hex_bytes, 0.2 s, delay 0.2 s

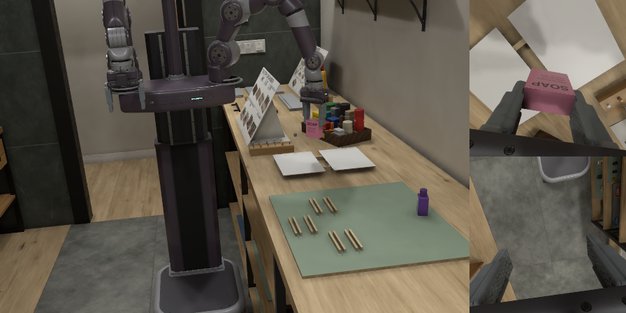R -384 389 1619, 0 100 0, 99 0 12, 94. L 262 534 1797, -1 100 -1, -76 0 65, 55. Base. Camera 705, -2 34 94, 100 7 0

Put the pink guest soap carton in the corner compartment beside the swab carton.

8058007FF8017F98000006299557E87EE7F38AA797800800800
